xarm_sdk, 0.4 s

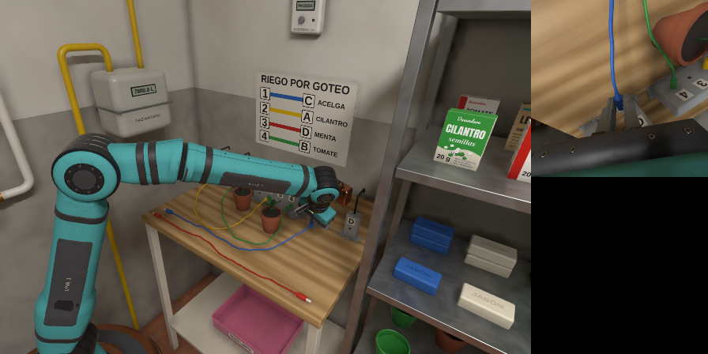R 740 -368 73, 36 26 -90, 8 95 30, 14. Camera 23 -747 654, 69 56 -46, 64 -77 2
arm.set_servo_cartesian([740.0, -368.0, 73.0, 161.3, 18.9, 169.1])
arm.set_gripper_position(105)

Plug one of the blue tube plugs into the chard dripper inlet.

arm.set_servo_cartesian([779.7, -350.1, 54.8, 158.8, 18.7, 176.6])
arm.set_gripper_position(0)
